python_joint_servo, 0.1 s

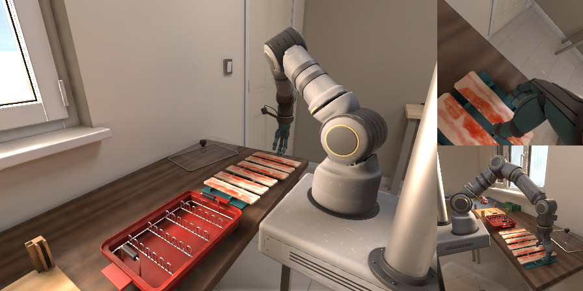R joints 11 43 -48 99 38 54 19, 358 -295 58, 2 57 -82, -2 -82 -57, 48, tips 13 9 105, 18 70 106, 4 70 105. Torso joints 551. Base. Camera -16 537 410, 60 -73 -34, -78 -62 -3
arm.servo_j([0.190, 0.757, -0.835, 1.723, 0.658, 0.935, 0.324])
arm.gripper.move(0.048)
arm.move_thumb(0.013, 0.009, 0.105)
arm.move_index(0.018, 0.070, 0.106)
arm.move_middle(0.004, 0.070, 0.105)
torso.move(0.551)
base.move(0.000, 0.000, 0.000)

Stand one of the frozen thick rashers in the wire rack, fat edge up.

arm.servo_j([0.217, 0.803, -0.795, 1.722, 0.692, 0.890, 0.304])
arm.gripper.move(0.041)
arm.move_thumb(0.013, 0.013, 0.105)
arm.move_index(0.018, 0.065, 0.106)
arm.move_middle(0.004, 0.065, 0.105)
